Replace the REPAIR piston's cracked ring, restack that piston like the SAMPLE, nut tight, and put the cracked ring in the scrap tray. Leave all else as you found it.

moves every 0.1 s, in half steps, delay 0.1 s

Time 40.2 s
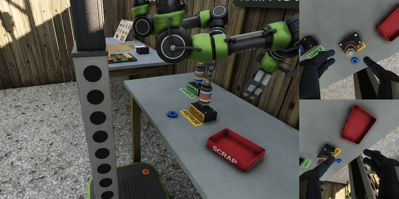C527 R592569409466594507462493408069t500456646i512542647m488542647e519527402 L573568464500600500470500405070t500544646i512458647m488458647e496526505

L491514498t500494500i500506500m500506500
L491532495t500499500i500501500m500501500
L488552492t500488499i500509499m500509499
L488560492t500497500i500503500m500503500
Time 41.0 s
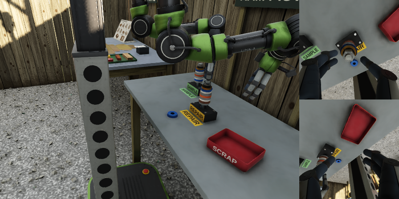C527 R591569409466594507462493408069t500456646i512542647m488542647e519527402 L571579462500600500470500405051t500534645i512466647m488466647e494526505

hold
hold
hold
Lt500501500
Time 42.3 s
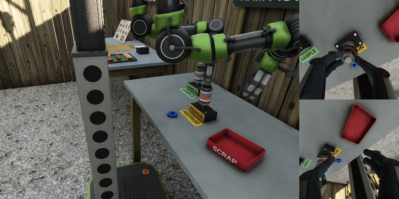C527 R591569409466594507462493408069t500456646i512542647m488542647e519527402 L571581462500600500470500405022t500520644i512480646m488481646e494526505

Lt500463478i500532485m500530486
L500496503
L500496503500496500500t500464479
L500496503500482500500
L500496503500464500500
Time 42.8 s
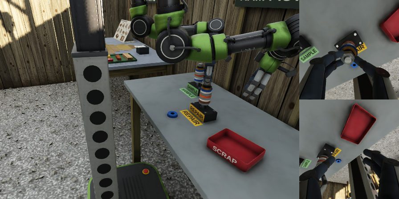C527 R591569409466594507462493408069t500456646i512542647m488542647e519527402 L571581462500600500470500405021t500519644i512480646m488482645e494526505

L500496503499436499500
L500496503499414499500
L500496503499398499500
L500496503499390499500
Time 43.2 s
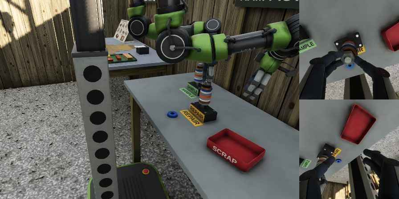C527 R591569409466594507462493408069t500456646i512542647m488542647e519527402 L571581462500600500502500400021t500519644i512481646m488482645e487527507

L499496504499388499500
L497496503499392499500
L499496501497420497500
L497496503497452497500
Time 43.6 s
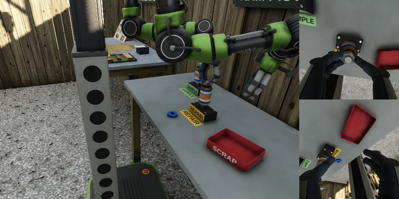C527 R591569409466594507462493408069t500456646i512542647m488542647e519527402 L571581462500600501550501414021t500519644i512481646m488483645e482528508

hold
hold
hold
hold
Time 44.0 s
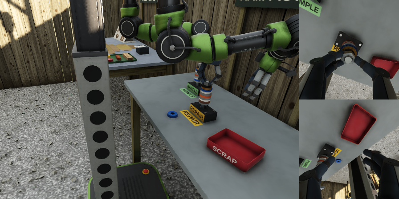C527 R592569409466594507462493408069t500456646i512542647m488542647e519527402 L571581462500600500567499426020t500519644i512481646m488483645e480528509

L495496539t500472486i500525490m500522491
L490494574500500500500t500490496i500509497m500508497
L473494607501506499500t500500499i500499500m500499500
L454496622504514498500t500497499i500493501m500495501
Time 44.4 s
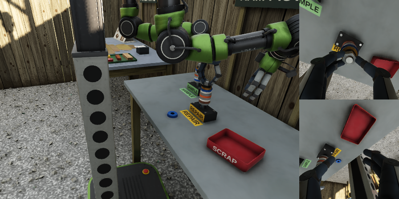C527 R591569408466594508462493408069t500456646i512542647m488542647e519527402 L571581464500600498567499426023t500525645i512485645m488485645e478528510

L427502588500518503500t500494498i500489502m500492501
L422498540500518500500t500499499i500491501m500492501
L437498490500516500500t500511501i500486501m500485501
L458498457501514501500t500521501i500480501m500478501
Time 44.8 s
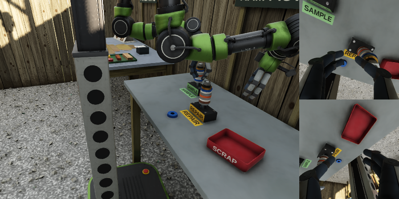C527 R591568410466594507462493408069t500456646i512542647m488542647e519527402 L562581480501600499561499421029t500524644i512477646m488479645e466527513

L491498444501514501500t500527501i500474501m500472501
L518500446501512501500t500522500i500478500m500477500
L542500465500512500500
L557498487499512499500t500511500
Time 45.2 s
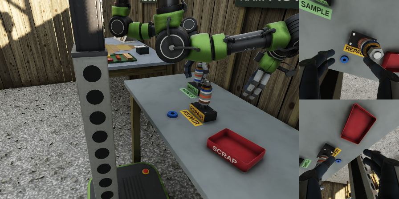C527 R591569409466594507462493408069t500456646i512542647m488542647e519527402 L559581472500600500555500417073t500544646i512454647m488454647e467527513

L563498513t500513500
L562496539t500513499
L533500559
L498500562500498500500t500499500
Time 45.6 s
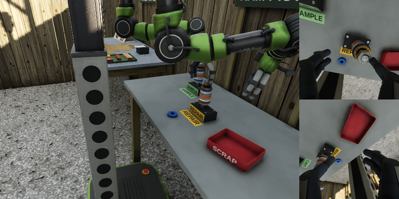C527 R591569408466594507462493408069t500456646i512542647m488542647e519527402 L568580472500600500550500413097t500561645i512448647m488448646e476528511

L463498550t500495501
L439498529t500493501
L432498496t500491502
L437500463t500491501
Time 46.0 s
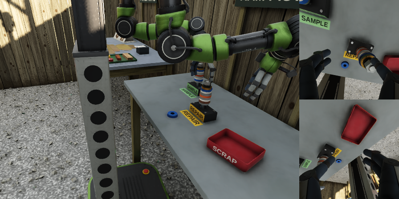C527 R592569409466594507462493408069t500456646i512542647m488542647e519527402 L567580480502600500552499414097t500562644i512447647m488448646e472528512

L457502437t500495501
L499498435
L534500453t500504500
L557500475t500507499
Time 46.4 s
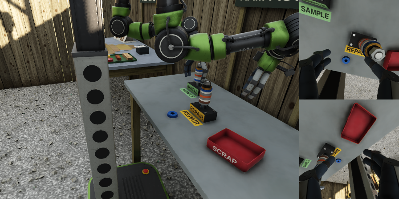C527 R590568409466594507462493408069t500456646i512542647m488542647e519527402 L559580472501600500551500414082t500547646i512447647m488448646e469528513

L563498507t500509499
L558498538t500509499
L529498558t500502500
L494500564t500498500
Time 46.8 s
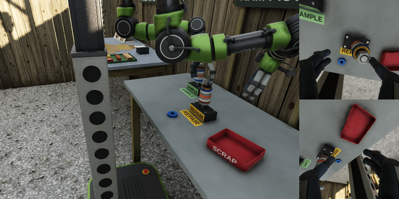C527 R591569408466594507462493408069t500456646i512542647m488542647e519527402 L567580471501600500549500413094t500559645i512447647m488448646e475528511

L462498549t500496501
L438498528t500493501
L433500494t500492501
L437502463t500492501
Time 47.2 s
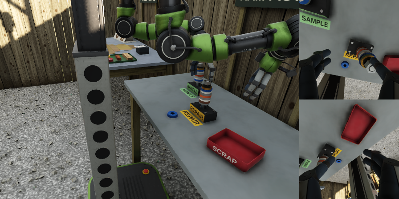C527 R592569409466594507462493408069t500456646i512542647m488542647e519527402 L567580480502600500552499414096t500560645i512447647m488448646e472528512

L462502440t500498500
L500498436t500502500
L535498454t500505500
L557498475t500507500
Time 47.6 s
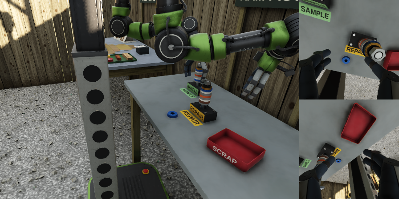C527 R590568409466594507462493408069t500456646i512542647m488542647e519527402 L559580474501600500551500414083t500547646i512447647m488448646e468527513

L561498509t500509499
L558498538t500508499
L526500558
L493500563
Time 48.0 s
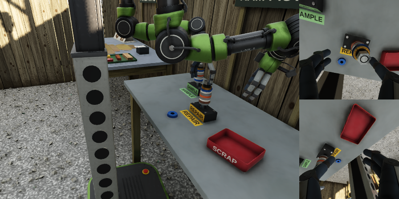C527 R591569408466594507462493408069t500456646i512542647m488542647e519527402 L567580471501600500549500413094t500559645i512447647m488448646e475528511

L462498549t500495501
L441498528t500493501
L433500494t500491501
L435502464t500491501
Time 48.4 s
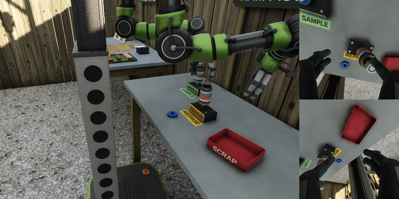C527 R592569409466594507462493408069t500456646i512542647m488542647e519527402 L567580480502600500552499414096t500560645i512447647m488448646e472528512

L459502440
L500498436
L534498453t500505500
L558498477t500506500
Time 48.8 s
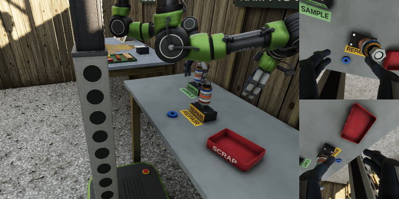C527 R590568409466594507462493408069t500456646i512542647m488542647e519527402 L559580474501600500551500414083t500547646i512447647m488448646e467527513

L561498509t500508500
L558498538t500508499
L526500558t500501500
L493500563
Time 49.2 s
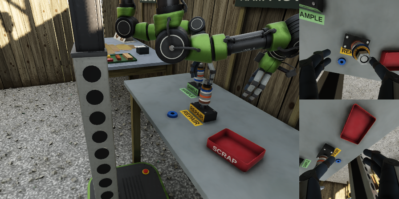C527 R591569408466594507462493408069t500456646i512542647m488542647e519527402 L567580471501600500549500413094t500559645i512447647m488448646e475528511

L462498549t500495501
L438498528t500493501
L433500494t500492501
L437504463t500493501
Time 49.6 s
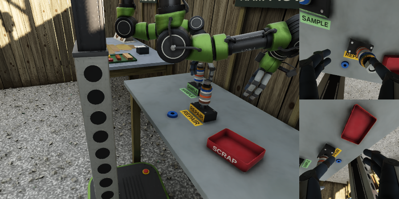C527 R592569409466594507462493408069t500456646i512542647m488542647e519527402 L566579480502600500552499415091t500555646i512447647m488448646e469527512

L471500442
L506498439
L537500455t500503499
L554500475t500504499
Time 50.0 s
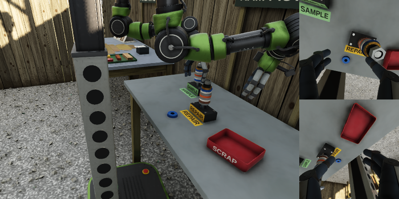C527 R591568409466594507462493408069t500456646i512542647m488542647e519527402 L559580473501600500551500414085t500550646i512447647m488448646e468527513

L548500494t500505499
hold
hold
hold
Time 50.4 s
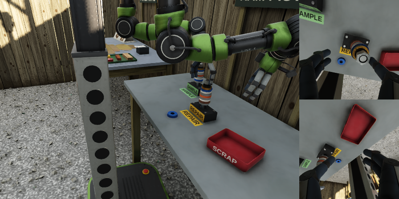C527 R592569409466594507462493408069t500456646i512542647m488542647e519527402 L567580470500600500550500413091t500556645i512447647m488448646e475528511

hold
Lt500498500
hold
Lt500497501
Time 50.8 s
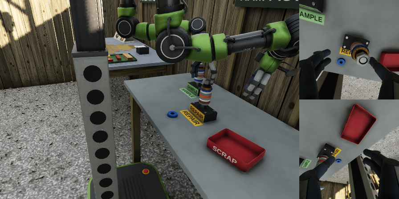C527 R591569409466594507462493408069t500456646i512542647m488542647e519527402 L567580470501600500550499414092t500556645i512447647m488448646e475528511

Lt500497501
Lt500497501
Lt500496501
hold
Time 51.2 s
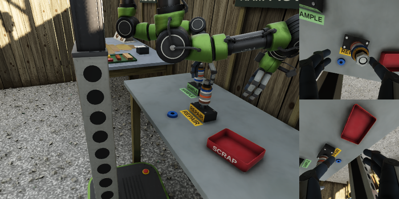C527 R592569409466594507462493408069t500456646i512542647m488542647e519527402 L567580470500600500550500414091t500556645i512447647m488448646e475528511

L497498500t500498500i500502500m500503500
L504502490t500499500i500505500m500506500
L514506475t500501500
L522514460t500501500i500505500m500506500
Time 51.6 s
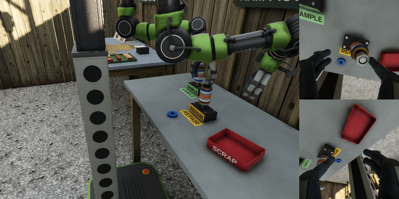C527 R591569409466594507462493408069t500456646i512542647m488542647e519527402 L567580469500600500550500414088t500555646i512450647m488451646e476528511

L527524452t500501500i500505500
L522544460t500491500i500506500m500506500
L514562475t500499500i500502500m500502500
L505576488t500492500i500501500
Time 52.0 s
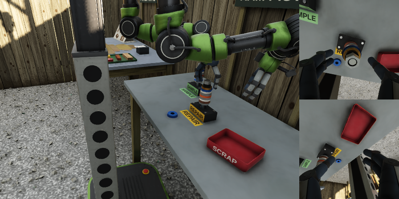C527 R591569409466594507462493408069t500456646i512542647m488542647e519527402 L571583463500600500550500414083t500555646i512455647m488455646e481528509

L500582497
L497576500t500496500
L497568500i500501500m500501500
L499548501t500483498i500514499m500513499
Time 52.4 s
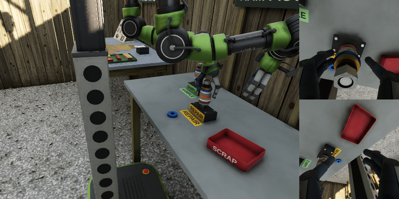C527 R591569409466594507462493408069t500456646i512542647m488542647e519527402 L572597462500600500550500414074t500548646i512456647m488457646e483528508

Lt500499500i500500501m500499500
Lt500499500i500498500
Lt500506500
hold
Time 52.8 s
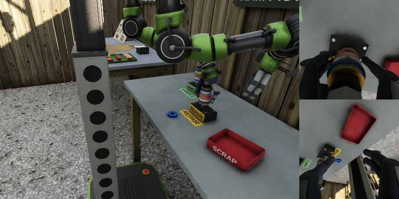C527 R591569409466594507462493408069t500456646i512542647m488542647e519527402 L572602462500600500550500414066t500542646i512460647m488460646e484527508

Lt500501500
Lt500494500i500506500m500506500
Lt500474501i500521501m500521501
Lt500475502i500518503m500517503
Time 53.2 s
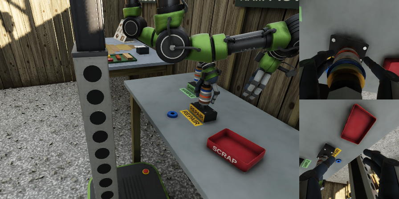C527 R591569409466594507462493408069t500456646i512542647m488542647e519527402 L572602462500600500550500414067t500542645i512459647m488459646e484527508

Lt500475501i500517502m500517502
L497498500t500474497i500518500m500517501
Lt500471494i500521498m500520499
Lt500471493i500522497m500521498
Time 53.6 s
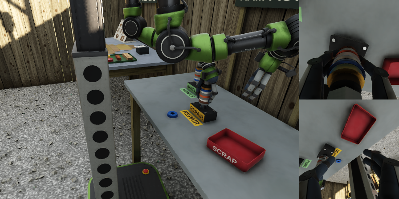C527 R591569409466594507462493408069t500456646i512542647m488542647e519527402 L572602462501600500550499414042t500526650i512468651m488466651e484527508

hold
Lt500473492
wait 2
L496492502
L496482502
L496468502
L497454500
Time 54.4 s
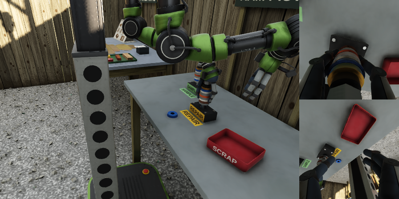C527 R592569409466594507462493408069t500456646i512542647m488542647e519527402 L572600462500600500550500414042t500526651i512468652m488467652e483528508

L497440500
L497426500
L496418502
R497498503 L496416502
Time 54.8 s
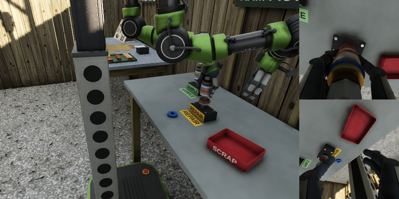C527 R591569409466594507462493408069t500456646i512542647m488542647e519527402 L572593462501600500550499414042t500526651i512468652m488467652e482528508

R492500515 L496418502
R486500531 L496420502
R476502554 L496420504
R469502574 L494422510
